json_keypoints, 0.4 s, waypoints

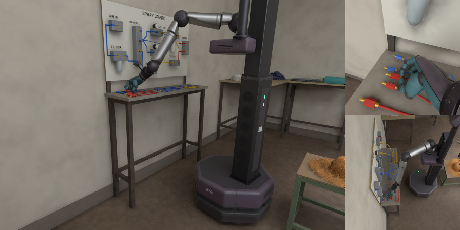R 517 509 785, -3 48 -88, 100 7 0, 0, tips 17 34 107, 22 50 108, 6 43 67, -10 41 60, -22 41 54. Base. Camera -670 1207 996, 71 -66 -25, -67 -74 2
{"arm": {"points": [521.4, 451.6, 889.8, 507.4, 508.5, 784.6, 527.3, 509.9, 784.6], "thumb": [17.2, 34.0, 106.9], "index": [22.3, 50.3, 108.2], "middle": [6.0, 43.4, 67.2], "ring": [-9.6, 41.0, 59.9], "little": [-21.7, 40.8, 54.0]}, "base": [0.0, 0.0, 0.000]}

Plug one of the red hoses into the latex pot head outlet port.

{"arm": {"points": [522.4, 451.4, 911.7, 507.1, 508.3, 806.6, 527.6, 510.1, 806.6], "thumb": [17.6, 39.0, 103.8], "index": [20.4, 43.3, 103.6], "middle": [6.3, 44.4, 64.1], "ring": [-10.6, 42.0, 57.8], "little": [-21.7, 41.7, 52.0]}, "base": [0.1, 0.0, 0.000]}
